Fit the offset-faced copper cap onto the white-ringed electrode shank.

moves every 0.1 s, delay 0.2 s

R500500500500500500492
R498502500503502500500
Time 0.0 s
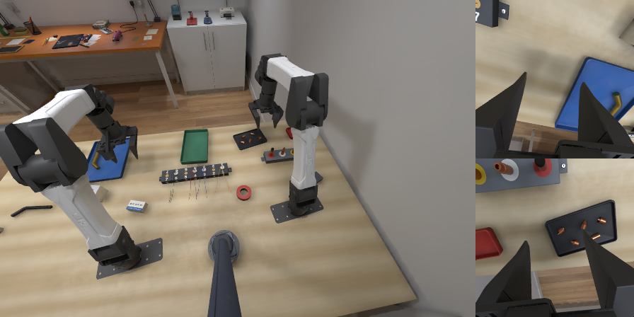C554 R532631387500600497404500471075 L391634344501600499404501471075

R494505501508504500488
R491507501512507500500
R487508502515509501491
R485509502517510501500
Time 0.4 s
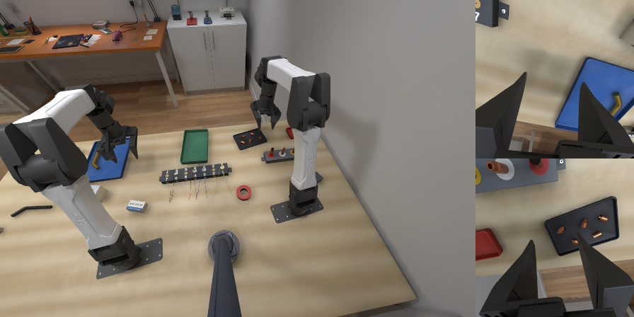C554 R530633387500600506403502476059 L391634344501600499404501471075

R484510503517510501492
R483511503517510501500
R483512504517510501492
R483512503518510501500
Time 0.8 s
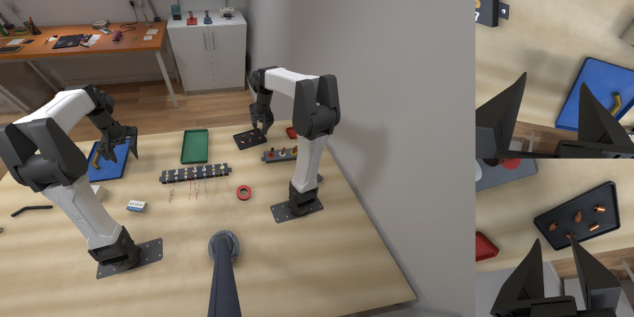C554 R524638388501596527401504490042 L391634344501600499404501471075

R484511503518510501492
R486509503518510501500
R488508503517509501500
R491507503516508501500
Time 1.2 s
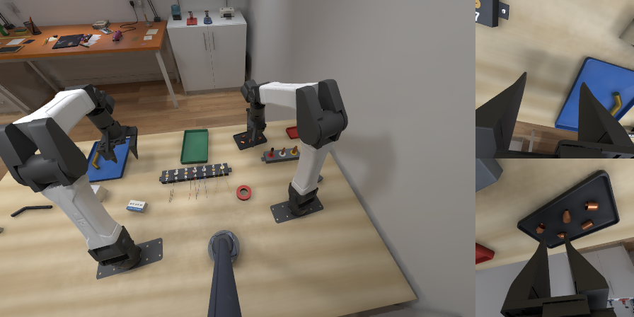C554 R518642389505587548400503505026 L391634344501600499404501471075

R494506502513507501500
R496506501509505501500
R498506501
R499506501
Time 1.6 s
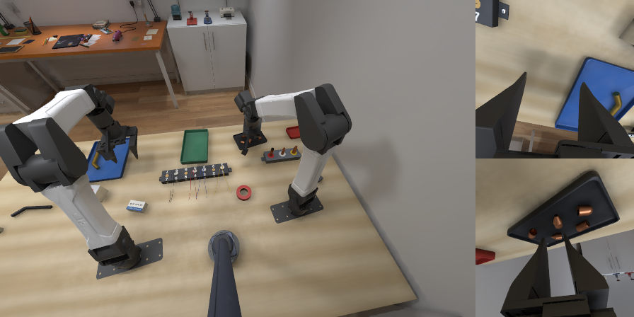C554 R515645390510579561401501515026 L391634344501600499404501471075

R499504500
hold
hold
R500503500
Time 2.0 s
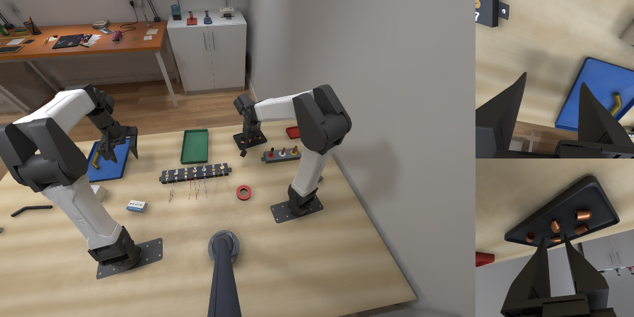C554 R515647390510577563401500516026 L391634344501600499404501471075

R499506499500499500500
R497510498500498500500
R497512497499498500500
R498510498499498500500
R499507499
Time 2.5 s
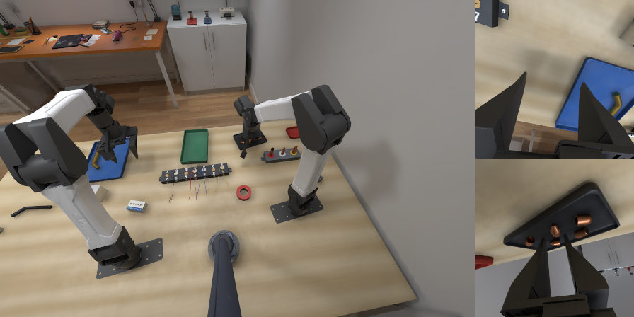C554 R514649390509577563401499514026 L391634344501600499404501471075

R498505499
R499504499
hold
hold
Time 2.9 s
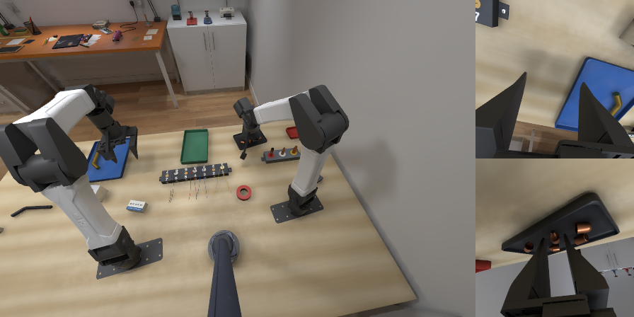C554 R514651390508577563401499513026 L391634344501600499404501471075

R499504499500499500474
hold
R500503498
hold
hold
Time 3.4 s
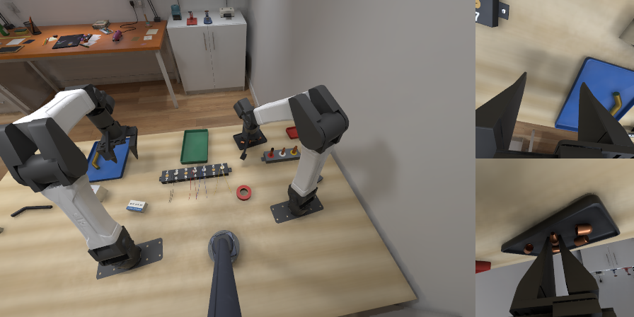C554 R514651390508577564401499513012 L391634344501600499404501471075

hold
R500498499498503504500
R500495499497507509500
R499491499496510512500
R500487500495512514500
R501484500496513515500
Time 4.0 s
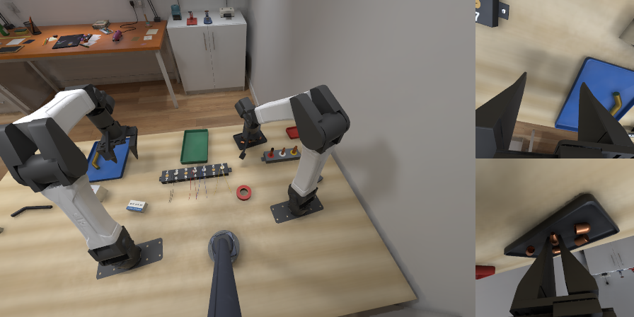C554 R514651389506580560403491521012 L391634344501600499404501471075

R503484499496513516500
R505486496495513515500
R507488494494513515500
R509489492494513515500
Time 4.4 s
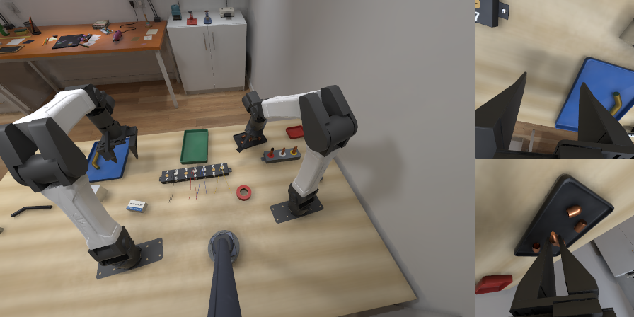C554 R515646388500584554410476537012 L391634344501600499404501471075

R510489491495513514500
R512491489494513514500
R513492488494513514500
R514493489494513515500
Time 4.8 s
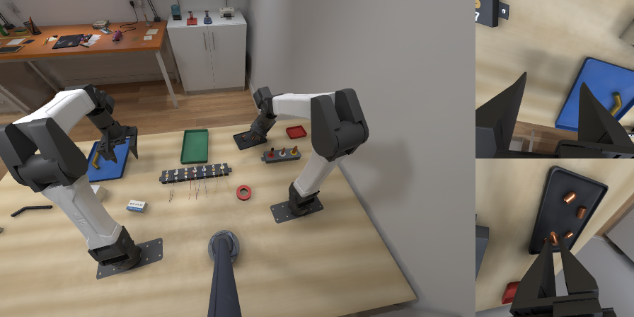C554 R519642385491588547426462556012 L391634344501600499404501471075

R514493488494513515500
R514493488494513515500
R514493488495513514500
R515494488495513515500
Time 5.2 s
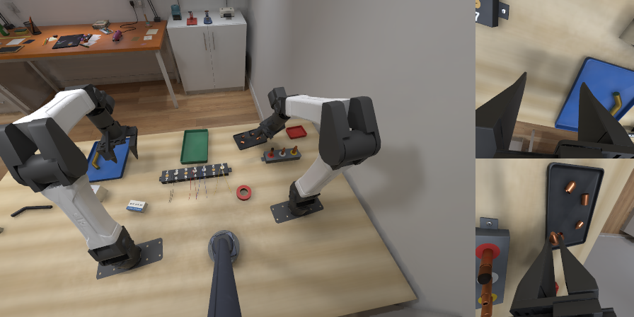C554 R525639382483589543443455569012 L391634344501600499404501471075

R515494487495513515500
R515495487494513515500
R515495488494512515500
R516496488494512515500
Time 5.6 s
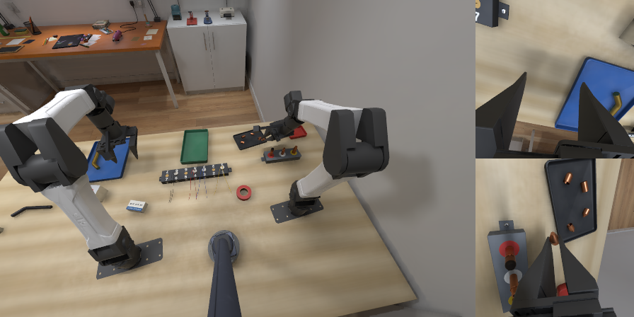C554 R531637377473587541465452580012 L391634344501600499404501471075

R515496488495513515500
R514497488495514515500
R514497489495513515500
R514497490494513515500
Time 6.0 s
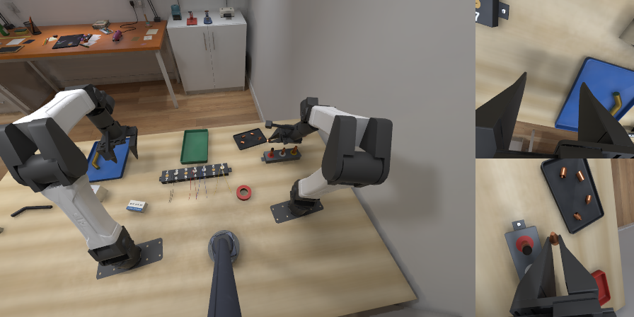C554 R537635373462584539489454588012 L391634344501600499404501471075

R513497491494513515500
R512498491494513515500
R511498492495513515500
R511498493495514515500
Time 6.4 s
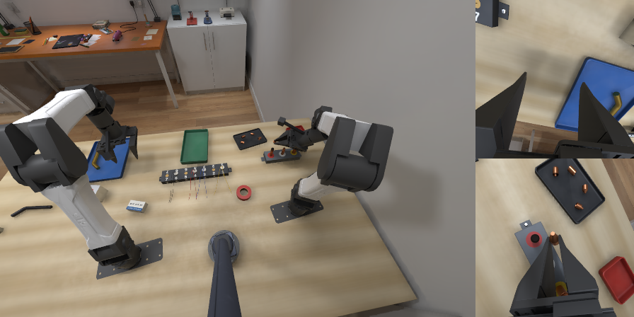C554 R544635368452578540515463592012 L391634344501600499404501471075

R510499493494514515500
R509499494494513515500
R508499495495513516500
R507500496495514516500
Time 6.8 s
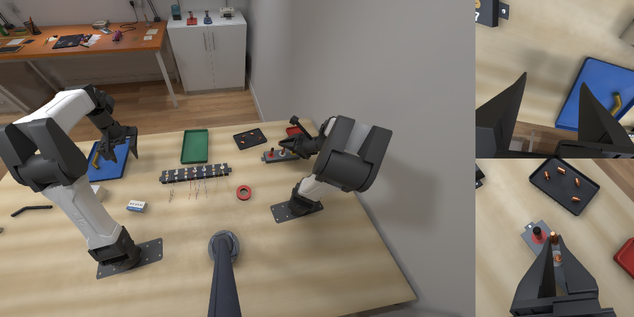C554 R548634366446573543535474590012 L391634344501600499404501471075

R505501497494513515500
R504502499495511513500
R503502501497509511500
R502504501499506506500
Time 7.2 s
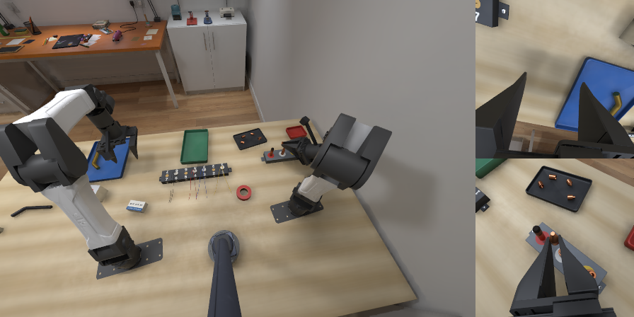C554 R550635364440565547553489584012 L391634344501600499404501471075

R501505502
R501504501500502501500
R501502501
hold
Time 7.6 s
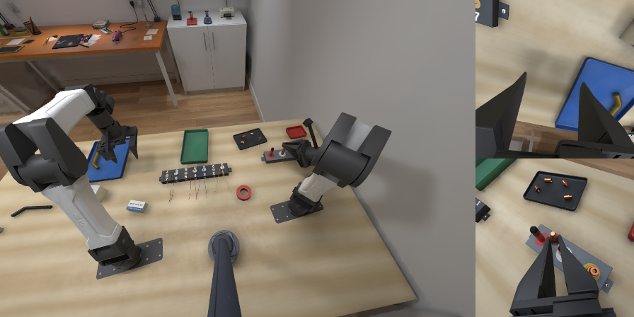C554 R551636364439562550559494580012 L391634344501600499404501471075

hold
hold
R503502499500500500500
R505504498501500498500
R505505498
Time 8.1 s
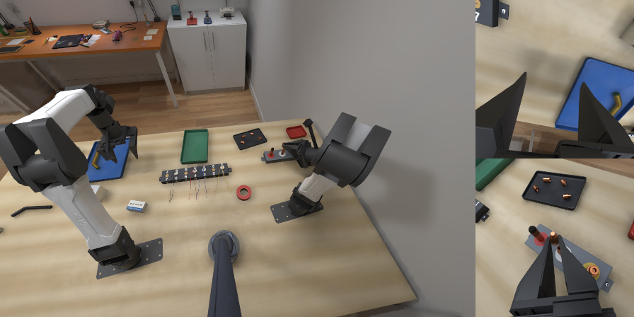C554 R551637364439562550560494580012 L391634344501600499404501471075

R503504499500500499500
R501504499
hold
hold
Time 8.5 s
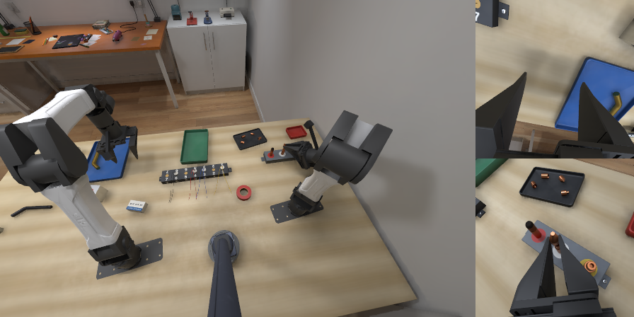C554 R553638364441563550560493580012 L391634344501600499404501471075

hold
R501501500
R502501501499500500500
R502502501
R502503501
R501504500
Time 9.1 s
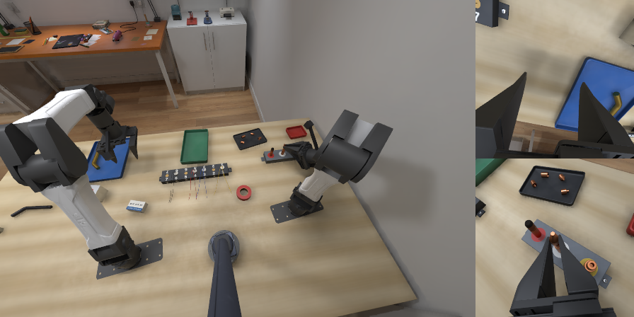C554 R553639364440563549560494580012 L391634344501600499404501471075

R501505499
R501510496497500498500
R501514494495500496500
R501514494494499496500
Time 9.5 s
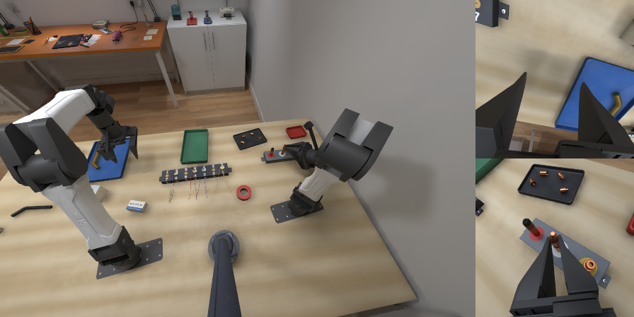C554 R553640364441563550560493580012 L391634344501600499404501471075

hold
hold
R501511494495500497500
hold
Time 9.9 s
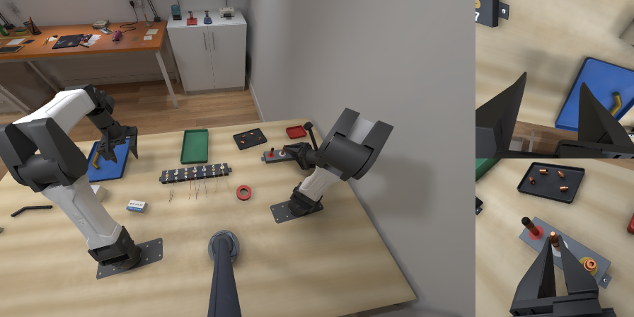C554 R554641364441564550560493580012 L391634344501600499404501471075

hold
R502521489491499494500
R504530485487499491500
R504538480484498489500
R505545475480498487500
R506552470476497484500
R508558464472497482500
R511565458468497479500
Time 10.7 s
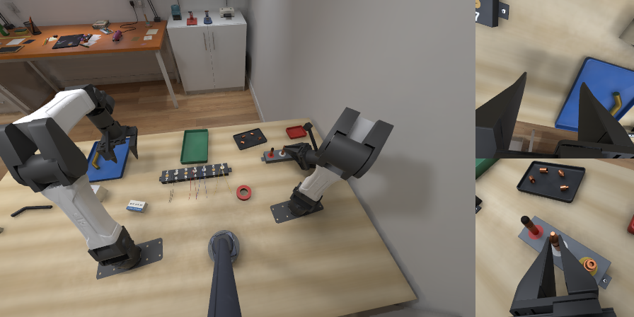C554 R554642364443565550560491580012 L391634344501600499404501471075

R511567453465496478500
R511568451464496477500
R511567451
hold
R511567452464495477500
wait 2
R509557459470496481500
R506548466474497485500
R503539473479498489500
R502529481484499492500
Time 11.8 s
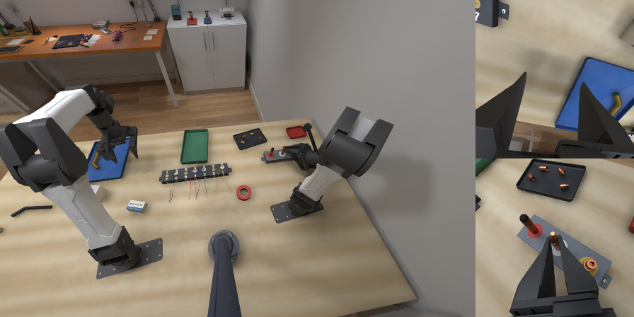C554 R554643364442565549559492580012 L391634344501600499404501471075

R500519487490499496500
R499508494495500499500
R498497499500501503500
R498488504504502505500
R498486505505502505500
R499487506506502504500
R500487506
hold
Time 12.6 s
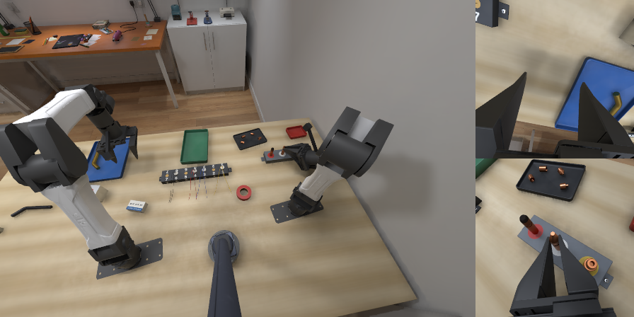C554 R553642364440563548559494581012 L391634344501600499404501471075

R500488505506502504500
R500493504504502502500
R500498502502501500510
R500499501501501500509
R501499501
hold
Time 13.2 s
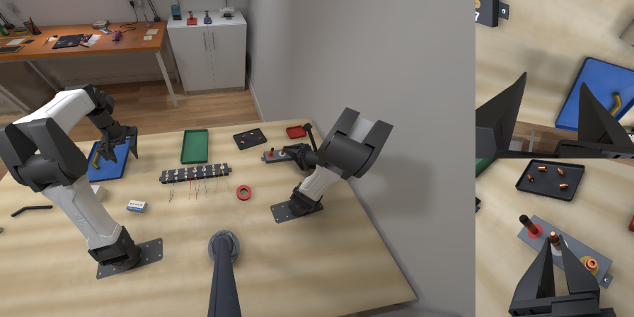C554 R553642364441564549559493580021 L391634344501600499404501471075

R499498500
R500494499
R501489499501500501503
R504481499
R506475498502500499519
